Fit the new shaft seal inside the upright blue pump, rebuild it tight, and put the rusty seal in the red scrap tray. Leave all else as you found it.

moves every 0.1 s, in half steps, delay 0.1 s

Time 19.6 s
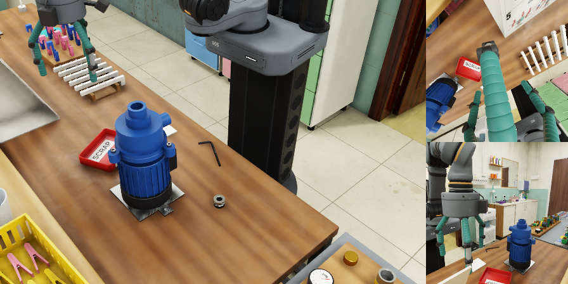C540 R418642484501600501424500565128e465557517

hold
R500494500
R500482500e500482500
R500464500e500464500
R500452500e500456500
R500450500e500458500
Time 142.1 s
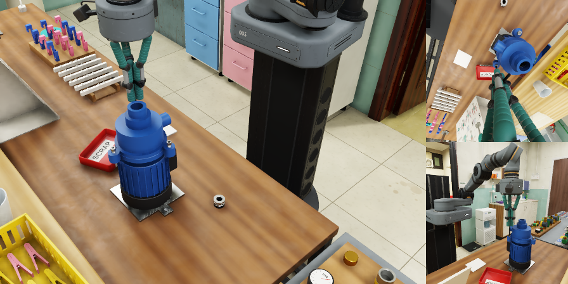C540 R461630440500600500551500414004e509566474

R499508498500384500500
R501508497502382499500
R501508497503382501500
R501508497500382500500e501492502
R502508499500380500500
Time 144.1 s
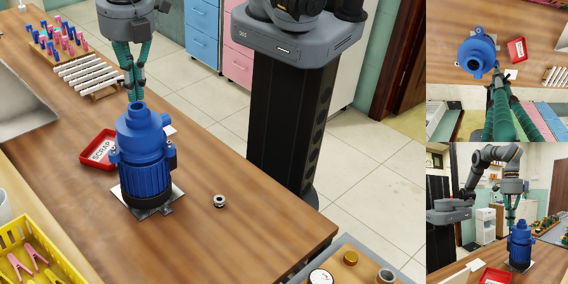C540 R462629440500600500403500476004e509549475

R500508500501380502500e498494501
R499508498503380501500e497496499
R499508498503382501500e495494499
R499508498500390500500e497494502
R499508498500430500500
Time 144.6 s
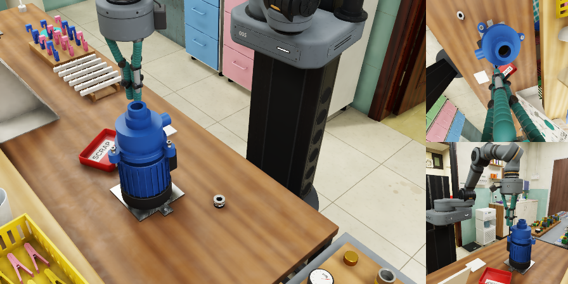C540 R461629441500600500478500402004e508547476

R499508498500474500500
hold
hold
R499502498500496500500
R499496498500504500500
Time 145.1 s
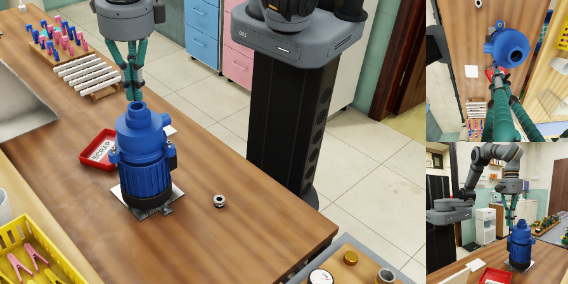C540 R461629441500600500499500400004e507547476

R499496498500546500500
R501496502498592501500
R501498502497614499500
R502500499499616498500
R500502500501616497500e505518497
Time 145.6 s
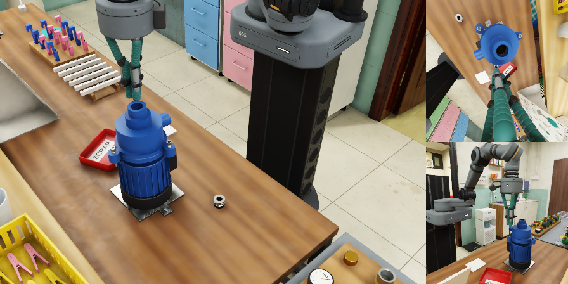C540 R461629440500600499435499424004e508548476

R502500499499616498500
R503498501500616500500
R500500500500616500500
R499502498499616498500
R501500497499616498500
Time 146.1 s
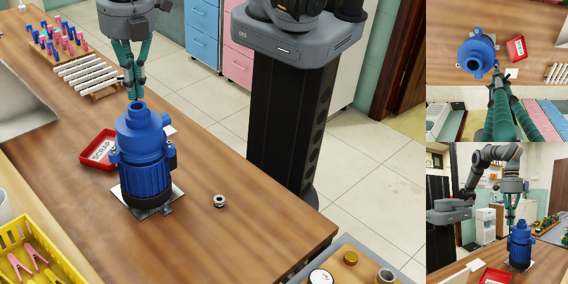C540 R462629440500600500403500525004e509551475

R500500500499616498500e502514499
R500500500500616500500
R500500500500616500500
R499500498500618500500e503516498
R499500498499618498500
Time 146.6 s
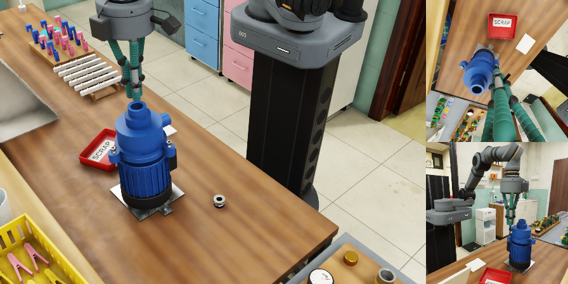C540 R462629440500600500480500598004e509555474

R499500498498616501500
R498500501500616500500e502516499
R500500500499616498500
R500500500499618498500
R498500501500616500500e501522497
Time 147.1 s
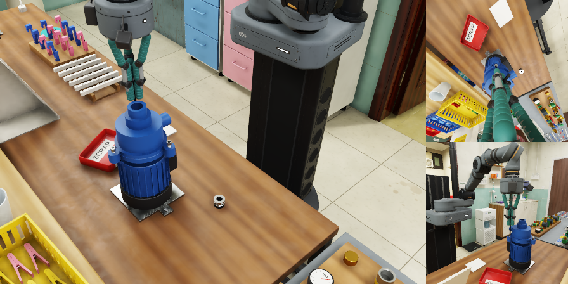C540 R461629440500600499579500561004e509559474

R498500501500618500500
R500502500499618498500
R498502501499616498500
R498500501500616500500
R501502502500616500500
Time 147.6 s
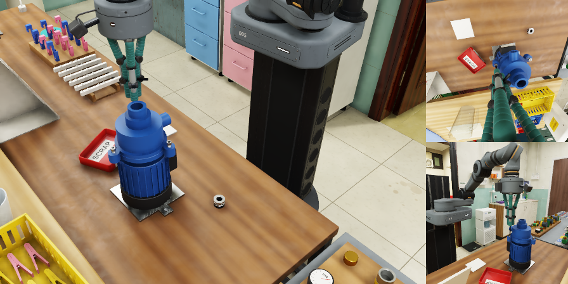C540 R461629440500600499589500454004e509564474

R501504502499608498500e496526498
R500508500501568497500
R500510500502514499500
R500508500501454502500
R498506501501406502500
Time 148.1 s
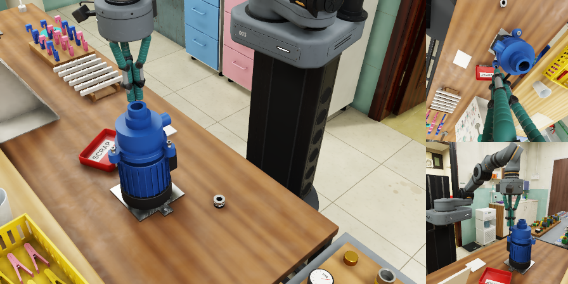C540 R461630440500600500551500414004e509567473

R497506499503386501500
R499508498503382501500
R499506498500382500500e502486503
R499506498500382500500
R499506498501380502500
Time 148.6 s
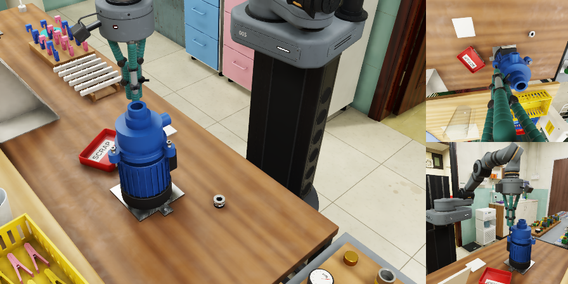C540 R461630440500600500600500502004e509562474

R499506498501380502500
R499506498500382500500e502488503
R499506498500380500500
R501506497500380500500
R501506497500380500500
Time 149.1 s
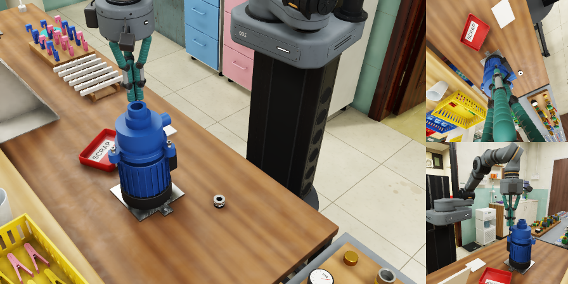C540 R461630440500600500541500591004e510557474

R501506497500380500500e502490503
R501506497500380500500
R502506499500380500500
R502506499500380500500
R502506499500380500500e498494501
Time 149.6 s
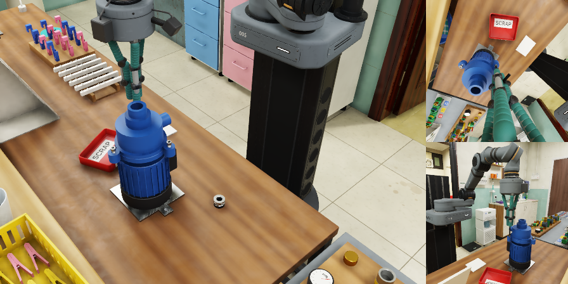C540 R461630440500600500436500577004e510553475

R502506499503380501500
R502504499503382501500
R500502500500382500500
R500502500500382500500
R500502500502384499500
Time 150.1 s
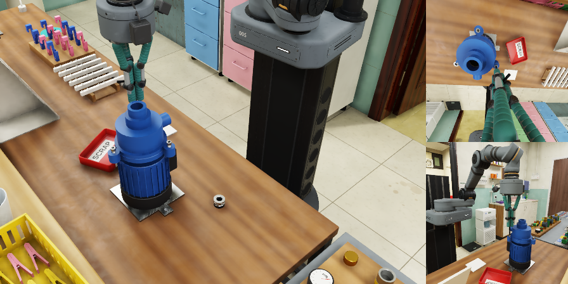C540 R461630441500600499403499475004e509549475

R500502500503384501500e495496499
R500502500500384500500
R500502500500384500500
R499502498501392502500
R499502498503434501500
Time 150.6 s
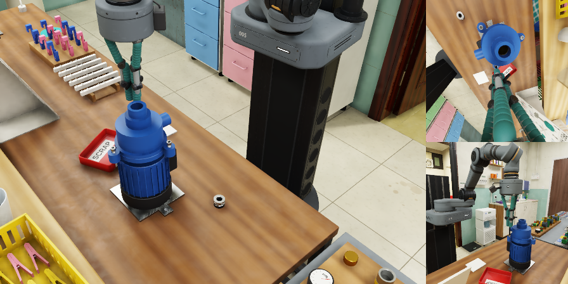C540 R461630440500600500478500402004e508547476

R500502500500476500500
hold
hold
R500496500500500500500
R500490500500506500500
